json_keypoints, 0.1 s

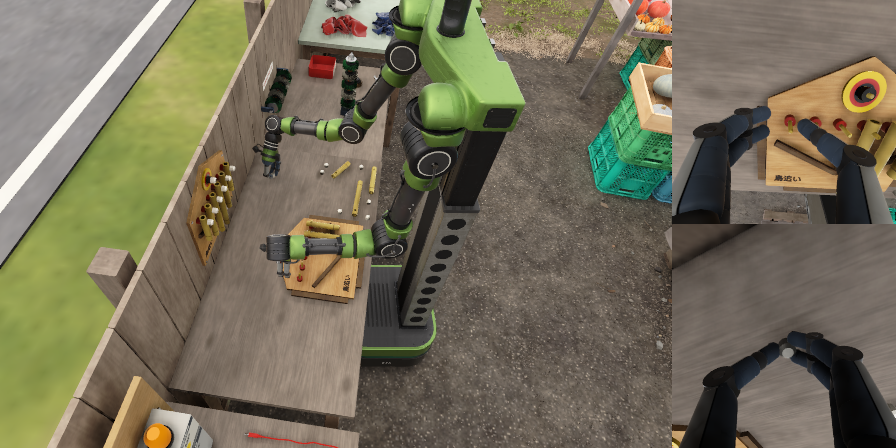R 559 -325 848, 0 0 -100, -41 -91 0, 8, tips 0 -12 143, 12 12 146, -12 13 146. L 460 193 912, 0 0 -100, -16 -99 0, 29, tips 0 24 145, 12 -23 147, -12 -23 146. Base. Camera 346 1009 2225, -4 -61 -79, -100 1 4
{"right": {"points": [558.6, -325.3, 967.9, 564.9, -312.3, 847.9, 553.4, -337.6, 847.8], "thumb": [0.0, -11.9, 143.3], "index": [11.5, 12.3, 145.5], "middle": [-11.5, 13.5, 146.0]}, "left": {"points": [459.8, 192.7, 1031.7, 456.1, 168.5, 911.7, 464.2, 217.2, 911.8], "thumb": [0.0, 23.7, 144.9], "index": [11.5, -22.6, 146.5], "middle": [-11.5, -23.1, 146.2]}, "base": [0.0, 0.0, 0.000]}

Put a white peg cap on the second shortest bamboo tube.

{"right": {"points": [532.2, -284.4, 1014.7, 536.3, -276.0, 894.6, 528.0, -294.2, 894.7], "thumb": [0.0, 1.1, 138.3], "index": [11.5, 0.3, 140.5], "middle": [-11.5, -1.0, 140.0]}, "left": {"points": [459.5, 192.9, 1031.8, 455.9, 168.4, 911.8, 464.0, 217.6, 911.8], "index": [11.5, -22.7, 146.5], "middle": [-11.5, -23.2, 146.1]}, "base": [0.1, 0.0, 0.000]}
